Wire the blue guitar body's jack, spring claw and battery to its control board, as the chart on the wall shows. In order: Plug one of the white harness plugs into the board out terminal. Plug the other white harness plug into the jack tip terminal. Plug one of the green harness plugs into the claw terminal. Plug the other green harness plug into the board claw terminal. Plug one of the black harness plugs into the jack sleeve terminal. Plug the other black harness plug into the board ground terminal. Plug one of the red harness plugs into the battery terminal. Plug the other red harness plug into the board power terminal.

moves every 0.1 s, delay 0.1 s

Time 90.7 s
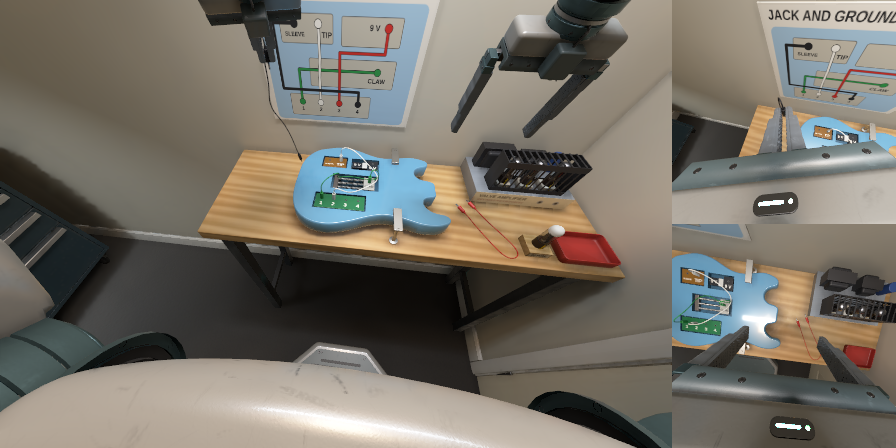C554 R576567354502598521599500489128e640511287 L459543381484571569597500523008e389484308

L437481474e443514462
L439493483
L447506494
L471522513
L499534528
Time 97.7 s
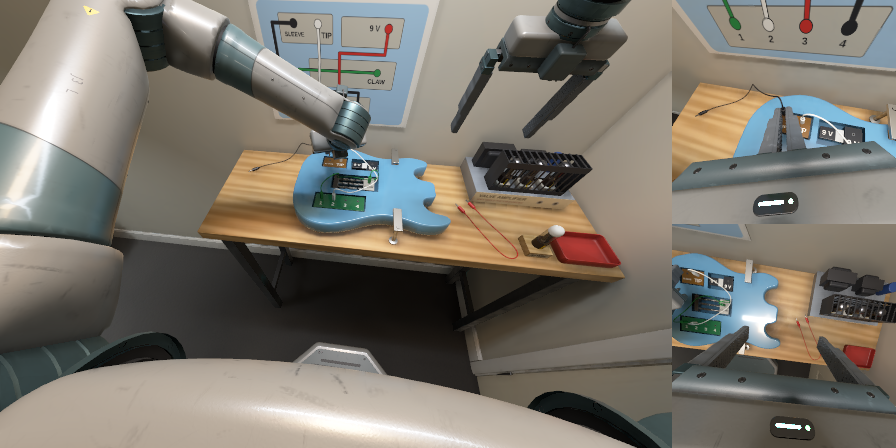C554 R576568354502598521599500489128e640511287 L493611397483571568597500524008e431521344

hold
hold
hold
hold
hold
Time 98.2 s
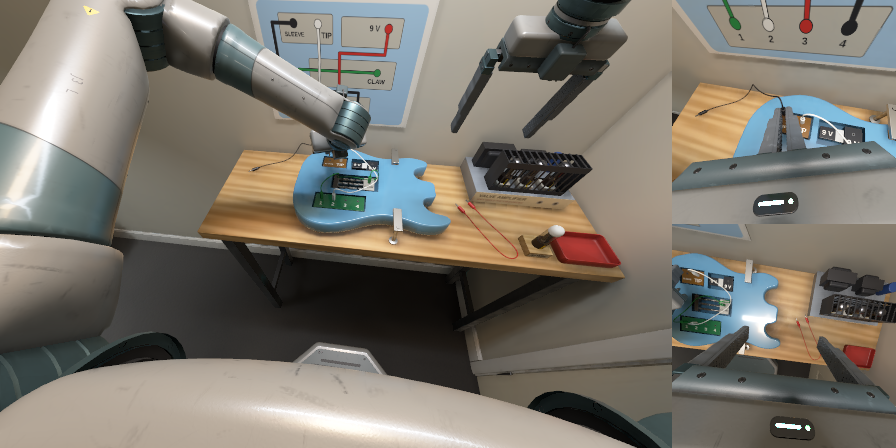C554 R576568354502598521599500489128e640511287 L493611397483571569597500524008e431521344

hold
hold
hold
hold
hold
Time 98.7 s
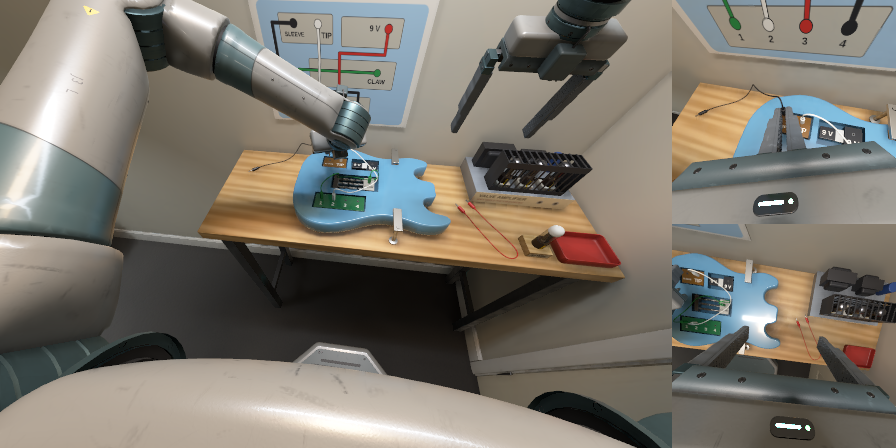C554 R576568354502598521599500489128e640511287 L493611397483571569597500524008e431521344

hold
L499504499501501500500
L500509499
L499512499
L499512499501500500500
